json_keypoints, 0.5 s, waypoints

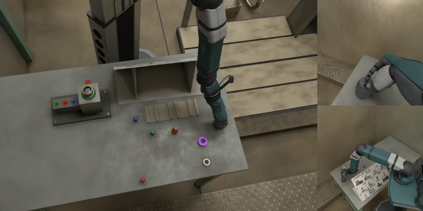R 654 -116 84, 29 31 -91, 73 -69 0, 3, tips 15 34 123, 16 60 124, 6 44 69. Base. Camera 647 -678 1296, -18 32 -93, 75 65 8
{"arm": {"points": [619.1, -153.0, 192.6, 645.6, -108.1, 83.9, 662.4, -124.0, 83.9], "thumb": [15.4, 33.6, 123.4], "index": [16.0, 59.6, 124.3], "middle": [6.4, 43.8, 68.6]}, "base": [0.0, 0.0, 0.000]}

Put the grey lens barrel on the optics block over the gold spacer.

{"arm": {"points": [617.8, -155.4, 201.1, 645.3, -111.6, 92.4, 659.8, -125.4, 92.3], "thumb": [17.4, 48.8, 117.8], "index": [18.5, 44.4, 118.7], "middle": [6.4, 43.9, 63.8]}, "base": [-0.1, 0.0, 0.000]}
